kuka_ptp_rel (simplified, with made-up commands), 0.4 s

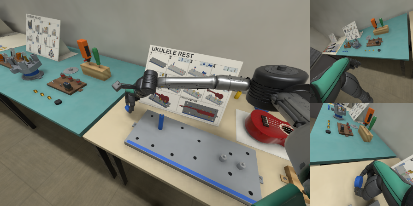R joints 90 44 -96 101 -125 51 -110, 567 -73 54, -4 23 -97, 100 9 -2, 20, tips 15 21 124, 15 69 125, 6 45 63, -10 43 56, -22 42 51. L joints 4 90 36 109 89 -85 19, 448 419 325, 0 -1 -100, -100 0 0, 96, tips 15 12 123, 21 -106 124, 4 -106 125, -13 -107 122, -28 -104 102. Torso joints 239. Base. Head -20 36. Camera 139 -30 475, 68 -28 -68, -34 -94 4

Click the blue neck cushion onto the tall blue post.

R: PTP_REL {A1 -5.54, A2 3.92, A3 3.02, A4 -2.92, A5 9.08, A6 -15.49, A7 -3.94}
R: GRIP(4.9)
